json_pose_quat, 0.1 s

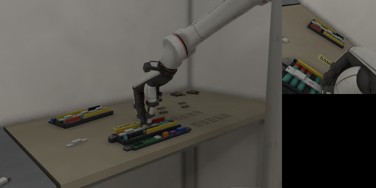R 434 406 855, 1 2 -100, 75 66 2, 0, tips 21 58 177, 34 73 177, 9 73 177, -14 57 94, -31 56 84. Base. Camera -518 355 1149, 98 7 -21, 7 -100 -3
{"arm": {"position": [0.434, 0.406, 0.855], "rotation": [0.001, 0.413, 0.911, 0.010], "gripper": 0.000, "thumb": [0.021, 0.058, 0.177], "index": [0.034, 0.073, 0.177], "middle": [0.009, 0.073, 0.177], "ring": [-0.014, 0.057, 0.094], "little": [-0.031, 0.056, 0.084]}, "base": [0.000, 0.000, 0.000]}

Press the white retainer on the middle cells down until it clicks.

{"arm": {"position": [0.431, 0.403, 0.837], "rotation": [-0.002, 0.413, 0.911, 0.004], "thumb": [0.024, 0.084, 0.166], "index": [0.031, 0.060, 0.172], "middle": [0.008, 0.063, 0.172], "ring": [-0.014, 0.057, 0.090], "little": [-0.030, 0.057, 0.080]}}
